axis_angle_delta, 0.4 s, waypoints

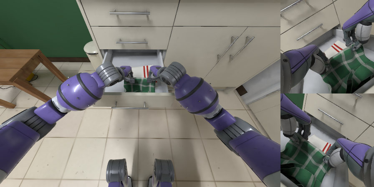R 609 -63 556, 11 14 -98, 98 13 13, 0, tips 21 45 122, 20 60 126, 4 55 124, -13 53 122. L 607 59 556, 12 -14 -98, -98 13 -13, 0, tips 16 -44 122, 21 -59 125, 4 -58 125, -13 -54 122. Base. Head 0 57. Camera 243 0 983, 54 0 -84, 0 -100 0

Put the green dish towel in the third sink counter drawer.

right position: 10.8 0.0 -3.9; rotation: 0.03 -0.99 -0.13 0.1; thumb: -0.3 2.0 -1.0; index: 0.0 -1.9 -0.7; middle: 0.0 -0.6 -0.3; ring: 0.0 0.0 0.0
left position: 10.9 0.0 -4.0; rotation: -0.78 0.41 -0.47 0.1; thumb: 0.3 -2.1 -1.0; index: -0.1 1.7 -0.7; middle: 0.0 0.8 -0.4; ring: 0.0 0.1 0.0
base: 0.0 0.0 0.0
head: 0.0 -0.2
